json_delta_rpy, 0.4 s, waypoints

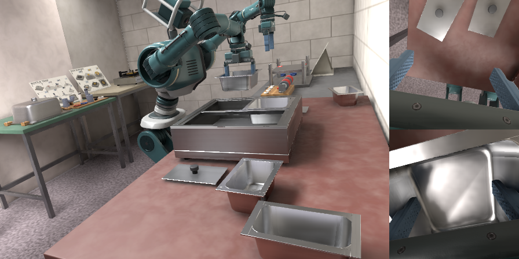R 335 -21 192, -1 0 -100, 100 -4 -1, 103. L 421 232 298, 0 0 -100, 0 -100 0, 110. Base. Camera 698 -1274 383, -43 86 -29, 90 40 -14

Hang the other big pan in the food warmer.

{"right": {"position": {"x": 52.2, "y": -90.7, "z": -11.1}, "rotation": {"roll": 0.0, "pitch": 0.0, "yaw": -0.5}, "grip": 0.99}, "left": {"position": {"x": -0.5, "y": -0.4, "z": 0.6}, "rotation": {"roll": 0.1, "pitch": 0.0, "yaw": 0.0}}, "base": {"forward": -0.1, "left": -0.1, "turn_left": 0.0}}
